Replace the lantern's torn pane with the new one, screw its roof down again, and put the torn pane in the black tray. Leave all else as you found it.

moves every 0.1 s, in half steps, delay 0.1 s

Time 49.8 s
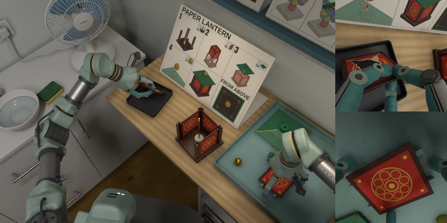C556 R566751352500600500404500528121t500431647i559534646m441534647e600693290 L459735438568573509572437471003t500510645i507498646m490494647e381716378

Lt500504499i503497499m497499499
L500498498t500509500i510493500m493497499
Rm499501500 Lt500509501i511493500m492496499
Li508494501m494497500
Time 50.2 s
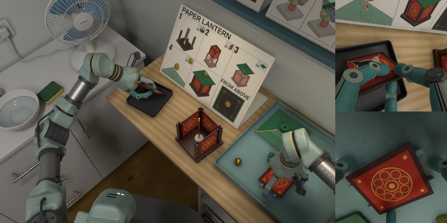C556 R566751352500600501404499528121t500431647i559534646m441534647e600693290 L459735438568573509572437471016t500517645i513494646m485491646e381716378

Ri501500500 Lt500503501i504497501
Rm499500499
L497500494
L492508487
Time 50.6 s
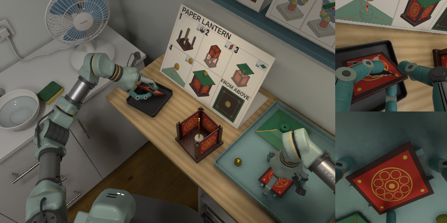C556 R566751352500600500404500528122t500431647i560534646m440535646e600693290 L459735438568573509572437471027t500521646i519490646m481489646e381716378

L489514481
Rm500500501 L487520478
Ri500500501 L486522476
Rt500501500 L487522478
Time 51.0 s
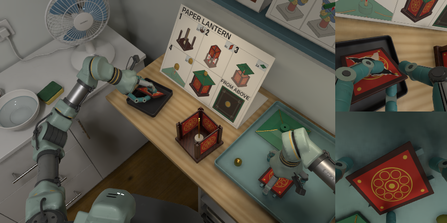C556 R566752352500600500404500528122t500431647i560534646m440535646e600693290 L458738435568573509572437471027t500522646i519490647m481489646e379718377

L487524478
Rm501500500 L487520478
L484516476
L482510474
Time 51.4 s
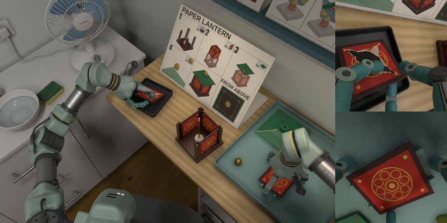C556 R566751352499600500404499528122t500431647i560534647m440535647e600693290 L456741432568573509572437471027t500521646i519490647m481489646e375722375

Rt500499500 L482492474t500499499i497501499m502501499
L487468478t500493497i491505496m509505496
L489446481t500498500i497502499m503502499
L492436487t500494498i492505496m508505496
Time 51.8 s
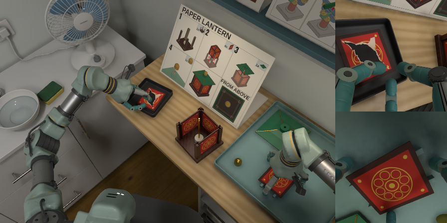C556 R566751352499600500404499528122t500431647i560534647m440535647e600693290 L453740429568573509572437471017t500518645i514492645m485492644e371723373

L494446489t500503502i504498502m497498502
hold
Rt500501500 Lm495497503
Ri500500499
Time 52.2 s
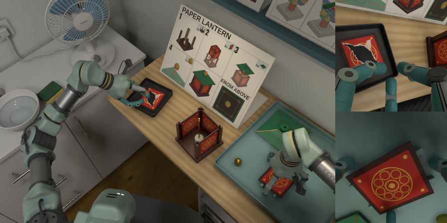C556 R566751352499600500404499528122t500431647i560534647m440535647e600693290 L452733427568573509572437471021t500519646i515491646m484491646e370718374

hold
hold
R497496496m501500500
R497490496t500504500i495497501m504498500
